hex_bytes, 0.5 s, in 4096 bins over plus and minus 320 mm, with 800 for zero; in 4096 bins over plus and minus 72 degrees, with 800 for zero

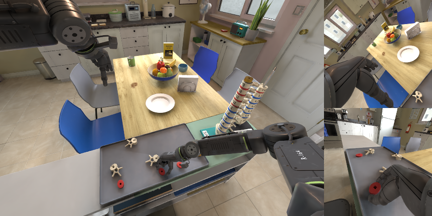R 2 647 234, -28 84 -46, -86 0 51, 24, tips 13 14 105, 13 64 105, 5 37 62, -8 34 56, -18 33 50. L -189 228 398, 0 100 0, 14 0 -99, 81, tips 13 10 103, 18 -89 104, 3 -90 105, -11 -90 102, -24 -88 86. Base. Head -8 44. Camera 663, 0 70 72, 100 0 0

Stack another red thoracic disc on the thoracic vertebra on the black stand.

7FF7FB803800800800EE080180A8028007EA801800800800800800800800800800800800800800800800000800800800800800800800800800800800800800800800800800800800800
